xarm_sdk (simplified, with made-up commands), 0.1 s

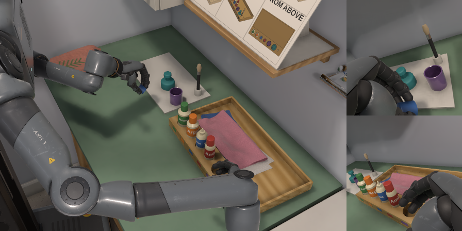R 527 -326 143, -42 67 -61, 85 52 -1, 53, tips 17 12 124, 27 81 125, 6 81 125, -13 40 67. L 437 127 114, 25 -3 -97, -73 -66 -17, 15, tips 17 -29 123, 25 -60 124, 6 -61 125, -13 -42 56. Camera 261 -930 991, 19 70 -69, 96 -27 -1
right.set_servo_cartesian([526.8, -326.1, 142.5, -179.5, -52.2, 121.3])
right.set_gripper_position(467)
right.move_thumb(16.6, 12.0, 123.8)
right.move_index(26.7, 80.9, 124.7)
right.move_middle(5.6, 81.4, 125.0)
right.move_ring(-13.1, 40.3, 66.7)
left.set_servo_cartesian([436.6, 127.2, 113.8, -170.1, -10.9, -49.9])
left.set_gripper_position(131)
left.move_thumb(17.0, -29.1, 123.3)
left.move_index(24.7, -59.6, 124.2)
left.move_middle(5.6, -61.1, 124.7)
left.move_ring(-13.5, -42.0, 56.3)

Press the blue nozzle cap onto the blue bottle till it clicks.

right.set_servo_cartesian([526.9, -326.0, 142.6, -179.5, -52.2, 121.3])
right.set_gripper_position(466)
right.move_thumb(16.7, 12.1, 123.8)
right.move_index(26.7, 81.1, 124.8)
right.move_middle(5.6, 81.5, 125.0)
right.move_ring(-13.2, 40.6, 65.9)
left.set_servo_cartesian([441.3, 110.9, 119.6, -169.3, -7.4, -57.1])
left.set_gripper_position(3)
left.move_thumb(19.6, -53.9, 114.5)
left.move_index(23.7, -47.3, 119.6)
left.move_middle(5.6, -47.4, 118.6)
left.move_ring(-13.4, -42.0, 56.2)
